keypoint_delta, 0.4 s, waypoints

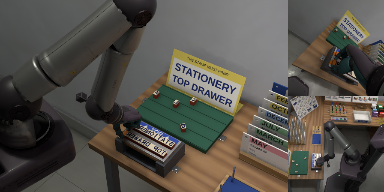R -89 1022 965, 0 100 0, 60 0 80, 10, tips 15 30 125, 15 65 126, 6 44 65, -10 41 58, -22 41 52. Base. Camera 1087, -2 67 74, 100 3 0

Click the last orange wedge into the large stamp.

R501485500495500492505500506t500494500i500505500m500500505r500499504l500499503 B500500500
